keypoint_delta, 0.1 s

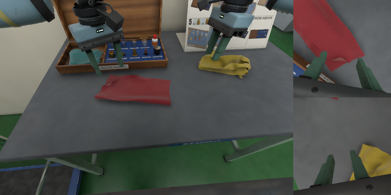R 223 242 368, -5 99 -13, -18 12 98, 33. L -112 241 298, 7 99 -10, -82 0 -57, 61. Base. Head -4 53. Camera 353, 0 80 60, 100 0 0

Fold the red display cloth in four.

R517493501506504507505500507 L520499495484501514505499496 B500500500
